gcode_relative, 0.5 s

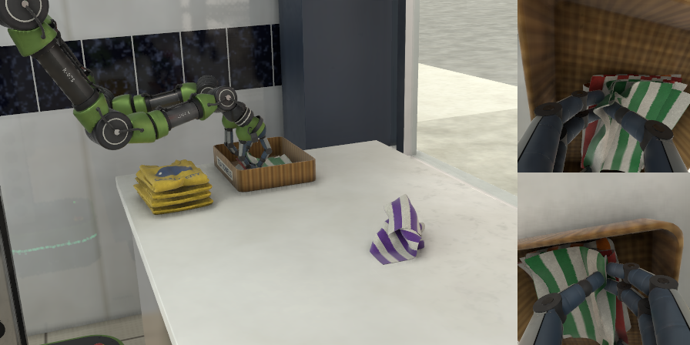R 684 -64 62, 12 5 -99, -99 7 -12, 0, tips 0 -8 143, 12 11 143, -12 5 147. L 683 90 62, 12 -5 -99, 99 8 11, 0, tips 0 7 144, 12 -8 144, -12 -7 146. Base. Camera 162 -1888 644, 26 92 -30, 95 -29 -5

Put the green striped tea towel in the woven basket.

T1 G91 G1 X-7.3 Y-0.2 Z-3.3 A0.2 B2.7 C0.0 S0.0
T2 G91 G1 X-12.6 Y-0.1 Z-3.3 A0.1 B2.9 C0.0 S0.0
